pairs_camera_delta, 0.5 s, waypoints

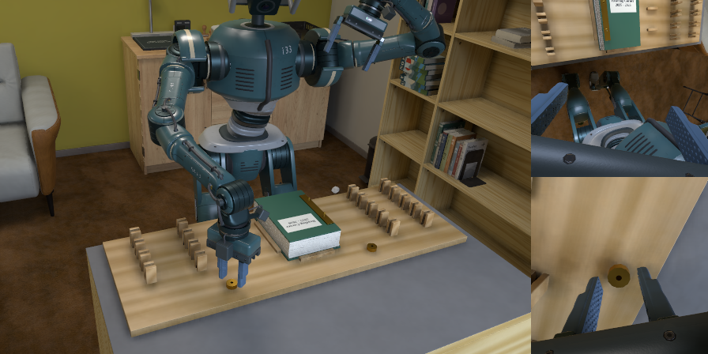R -74 223 1116, -6 88 47, 85 29 -43, 40. L 217 -318 1321, -41 89 22, -89 -34 -29, 110. Base. Camera 1609, 6 -88 -48

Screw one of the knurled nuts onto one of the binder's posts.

R: position x=-3 y=+13 z=+7 rotation rx=-0.1 ry=+0.1 rz=+0.0 grip=-40 | L: position x=+0 y=+0 z=+0
